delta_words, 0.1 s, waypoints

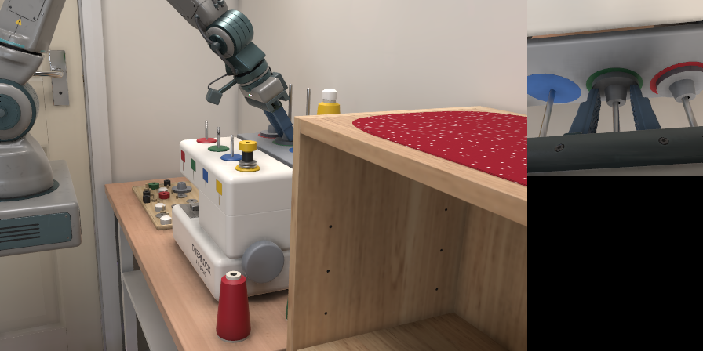R 48 210 1062, 49 84 20, -39 1 92, 33. Camera 1160, 0 27 96, 100 -2 0

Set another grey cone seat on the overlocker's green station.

R left 2 up 3 tipaway 0 open 1
